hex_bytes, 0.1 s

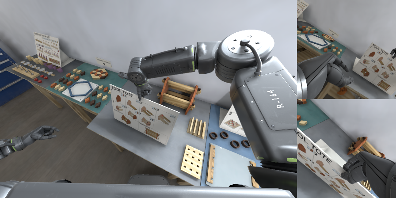R -39 441 362, -17 93 -33, 42 37 83, 0, tips 13 33 104, 19 44 104, 7 43 104, -8 33 50, -17 32 45. L -476 538 211, 94 32 6, 9 -9 -99, 8, tips 12 -25 105, 13 -53 105, 5 -36 62, -8 -33 56, -18 -33 50. Base. Camera 738, 0 78 63, 100 0 0

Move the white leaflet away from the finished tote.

7F98388108007F97F4FFF800800800800800800800800800800800800800800800800800800800800800E88800800800800800800800800800800800800800800800800800800
